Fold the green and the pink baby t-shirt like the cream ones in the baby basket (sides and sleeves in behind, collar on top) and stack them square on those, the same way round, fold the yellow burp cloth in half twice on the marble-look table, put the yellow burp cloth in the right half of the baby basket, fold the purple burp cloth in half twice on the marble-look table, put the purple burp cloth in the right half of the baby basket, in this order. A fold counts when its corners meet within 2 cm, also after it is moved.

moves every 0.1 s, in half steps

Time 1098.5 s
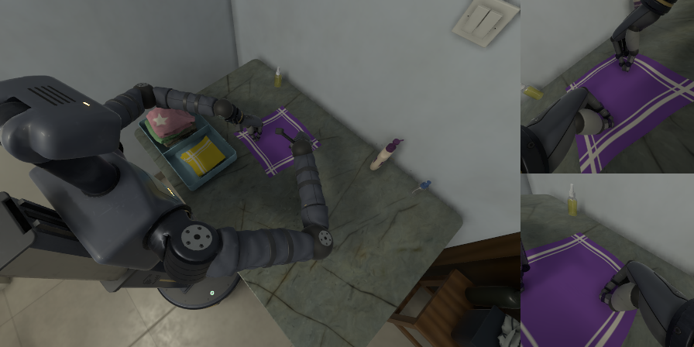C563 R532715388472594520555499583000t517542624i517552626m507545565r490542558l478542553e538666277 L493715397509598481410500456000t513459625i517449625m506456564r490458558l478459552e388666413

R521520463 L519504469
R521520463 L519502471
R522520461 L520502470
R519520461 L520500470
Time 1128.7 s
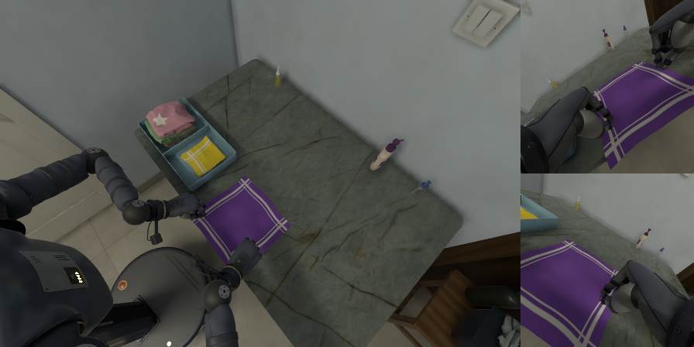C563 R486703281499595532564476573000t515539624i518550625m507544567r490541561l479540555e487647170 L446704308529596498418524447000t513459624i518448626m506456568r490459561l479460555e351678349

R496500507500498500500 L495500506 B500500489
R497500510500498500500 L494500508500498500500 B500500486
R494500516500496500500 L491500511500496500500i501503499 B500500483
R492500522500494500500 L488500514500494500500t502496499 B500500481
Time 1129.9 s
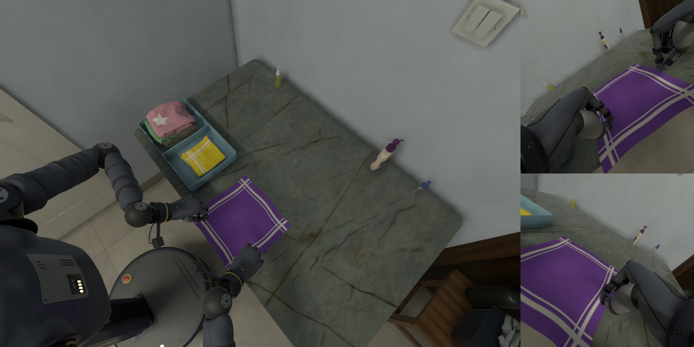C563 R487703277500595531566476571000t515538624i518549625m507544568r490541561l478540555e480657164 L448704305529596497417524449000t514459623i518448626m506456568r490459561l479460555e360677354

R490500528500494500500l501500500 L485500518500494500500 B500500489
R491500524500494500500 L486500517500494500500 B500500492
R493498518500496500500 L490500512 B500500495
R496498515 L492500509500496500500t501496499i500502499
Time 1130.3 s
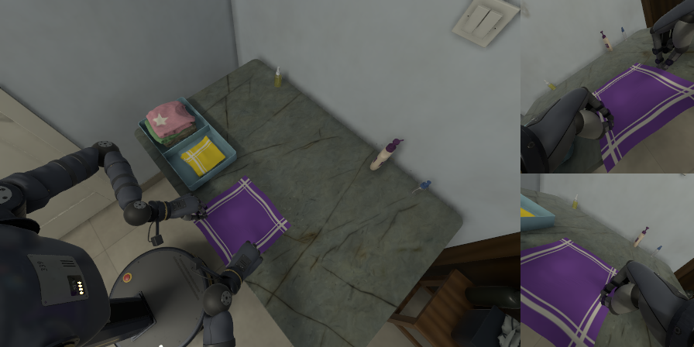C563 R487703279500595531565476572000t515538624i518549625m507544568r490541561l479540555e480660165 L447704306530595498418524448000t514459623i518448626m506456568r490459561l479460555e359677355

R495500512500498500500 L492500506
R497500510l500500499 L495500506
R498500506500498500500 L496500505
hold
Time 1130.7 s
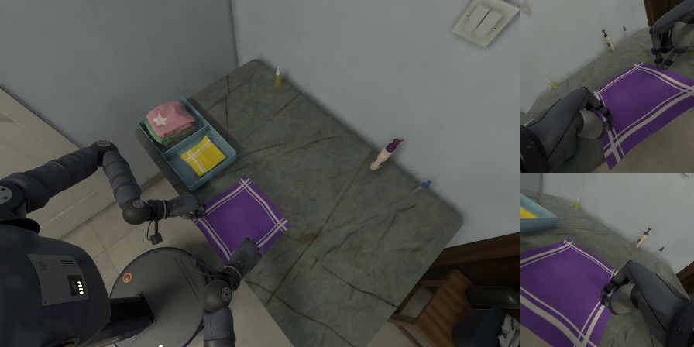C563 R486703281499595531564477573000t515538624i518549625m507544568r490541561l479540555e480661167 L446704308530596498418524447000t514459623i518448625m506456568r490459561l479460555e358677356

R500500500
L500500500
hold
L500500500
Rt500503499i500502500
R497500497501500498500t500502499i500503501l500500501 L497500500501500498500t501499499i500501500
R494500492503502497500t499493500i499512502m500500502r500500502l500500502 L493500502503498497500t500508500i499493501m500501503r500501502l500500502
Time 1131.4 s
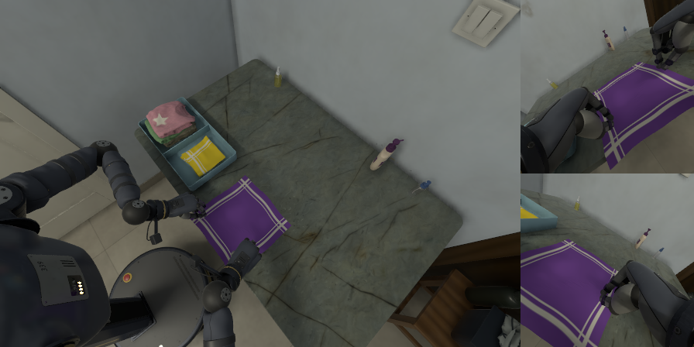C563 R486703281500595532564476573000t515538623i518550625m507544568r490541561l478540555e480661167 L445704308530595499419525447000t514459623i518447626m506456568r490459561l479460555e357677356

R490500484505504494500t499483500i498523502m500500505r500501503l501499503 L490500502505498494500t500518500i498482501m500501505r500500502
R485500477509504489500t500481500i498526501m499500506r500501503l501499503 L485500503509496489500t501521500i498479500m500500506r500500502l500500503
R479502472510504485500i498519499r500500502 L481500505512494486500t501515500r500500502
R477502468513506482500t501495500i499506498r500500502l500500502 L478502505513494485500t501506500
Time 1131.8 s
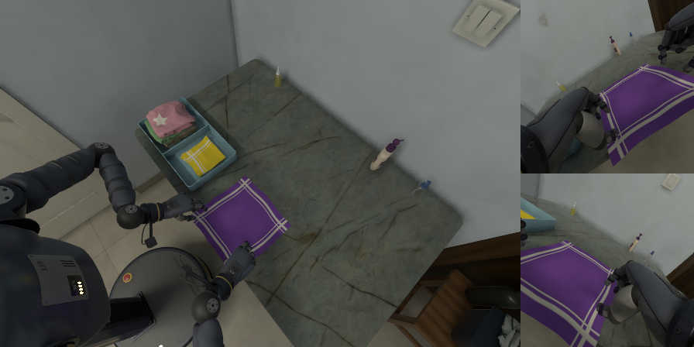C563 R482703275510592538563465569026t514519623i516576627m506543574r490541564l479539558e477662161 L442704309538592507423536447023t515480623i516427626m506456574r490459564l478460558e354679355

R476502467514508483500r500499501 L476502503514494483500t500501501i499499500r500500502l500501501
R475502468514508483500t500501501r500499501 L475504502515492482500r500500502
R475502471514508480500i499500500r500499501 L476502501515492482500
R478504474514506480500 L477502499516494484500t500499500r500501501l501500501e485512493
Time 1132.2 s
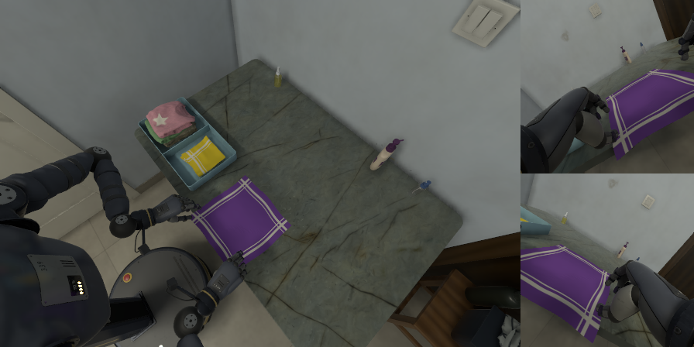C563 R477703269525585547561449560025t515520624i515575626m506543575r490540566l479539560e470664154 L437704310549585519432551448023t515480624i515427626m506456574r490459566l478461559e348683353

R478504476514506480500t500501500 L479504498516494484500l501500501e489512491
R477504478514506480500 L481504495514494483500i500501499
R477504481515506482500t500501500 L480506493515494482500
R479508482515504482500 L479508490515496482500t500499500
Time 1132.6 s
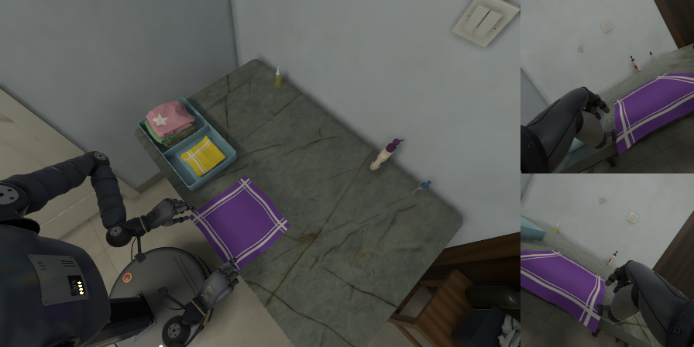C563 R473704264538575554556434551024t515521624i515575626m506543575r490540566l479539560e464667149 L433704309559575531442566452022t515479624i515428625m506456574r490460566l479461560e345686350

R479514482515502482500 L479512490515498482500
R479518482515502482500e480516493 L479516488515498482500
R480520483517502483500 L479520488515498482500
R482522485517502483500 L481522489515498482500
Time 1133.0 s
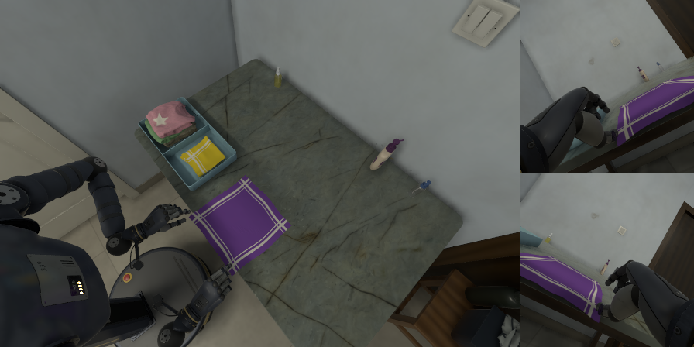C563 R469708260548562562547422541024t515521624i515575626m506543575r490540566l479539560e459671148 L429708307568561540453579460021t515478624i515428625m506456574r490460566l479461560e342690347

R485524487515502482500 L483524489515498482500e497516485
R488524490515502482500 L486524488515498482500e503514484
R489526491515502482500 L489524491515498482500e504514483
R491528492515500482500 L491528492515498482500e498518480
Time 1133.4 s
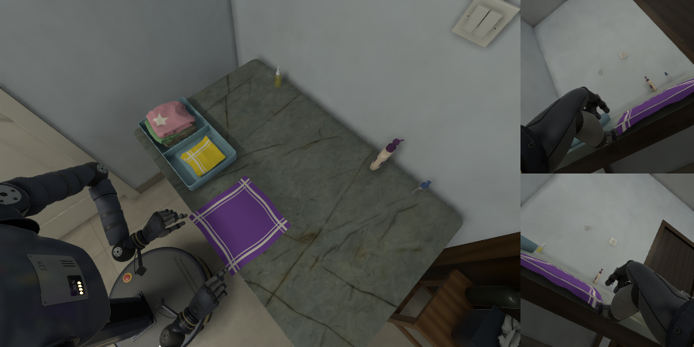C563 R466713258557546568535412531024t515521624i515575626m506543575r490540566l479539560e454677149 L426712305575546547465589470021t515478624i515428625m506456574r490460566l479461560e341693343

R492528494515500482500 L492530494514500483500e489520475
R494528495514500483500 L495528496513500485500e488518477
R495524496510500488500t500501500 L495524496510500488500e493514481
R498518499508500491500 L497518497508500491500
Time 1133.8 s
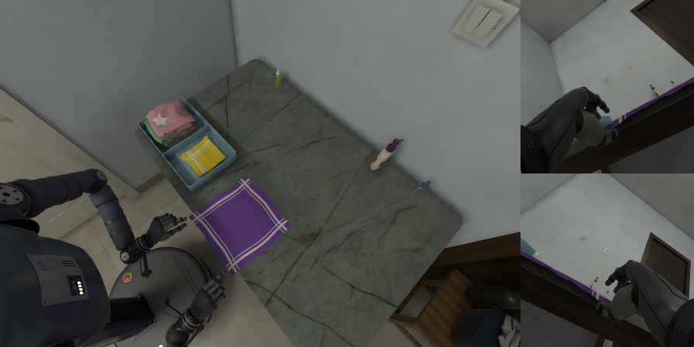C563 R465718257561533572525406522023t515521624i515575626m506543575r490540566l479539560e451683152 L425718304580533551475594478021t515478624i515428625m506456574r490460566l479461560e340697338

R499510502505500494500 L498510499505500494500
R499504502 L500506500
R500502500
hold
L500498500
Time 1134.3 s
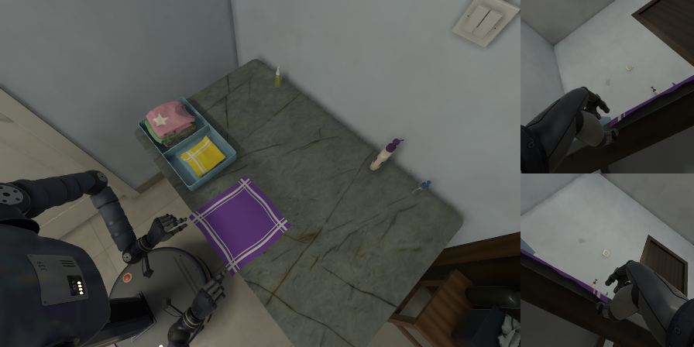C563 R465719258562530572523405520023t515522624i515575626m506543575r490540566l479539560e450685153 L425719304580530552477595480021t515478624i515428625m506456574r490460566l479461560e340698337

hold
R504500501 L503500503
R509500502 L506500505
R512500505 L509500508
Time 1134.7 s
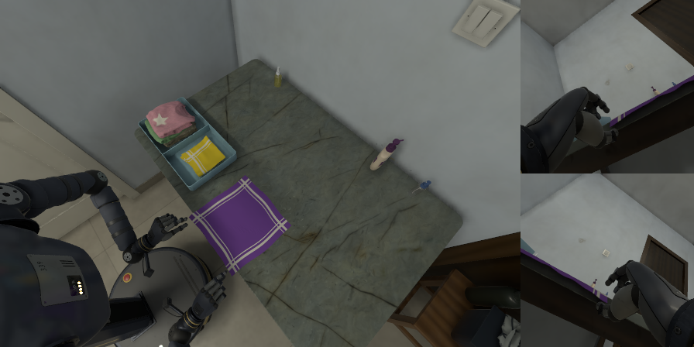C563 R466719258562530572523405520023t515522624i515575626m506543575r490540566l479539560e451685153 L425719304580530552477595480021t515478624i515428625m506456574r490460566l479461560e340698337

R513500506 L512500507
R515500507 L514500509
R515500510 L514498512500500503500
R515500510499500502500 L514498512
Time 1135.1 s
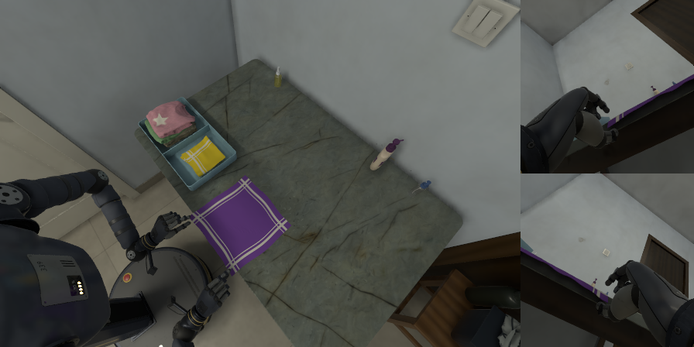C563 R469719259562530572523405520023t515522624i515575626m506543575r490540566l479539560e452685154 L428719306580531552476595480021t515478624i515428625m506456574r490460566l479461560e341697338

R514498512 L514498512
R514498512 L514500512
R514498512499500502500 L512498510499500502500
R512498510 L512498510
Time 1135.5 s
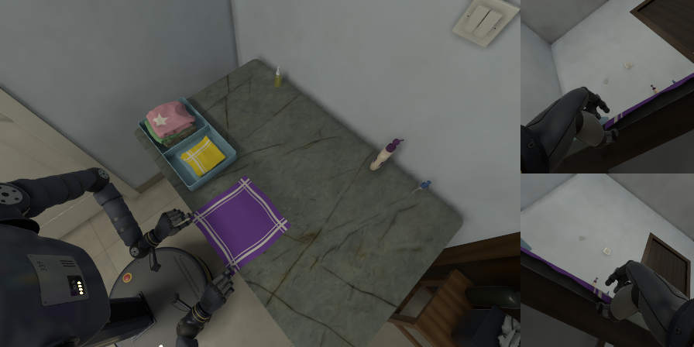C563 R473719262561532572524405521023t515522624i515575626m506543575r490540566l479539560e453685155 L431718309580532551476595479021t515478624i515428625m506456574r490460566l479461560e342696339

R509498508 L509498511
R506498505 L506498508
R505498504 L503498503499500502500
hold
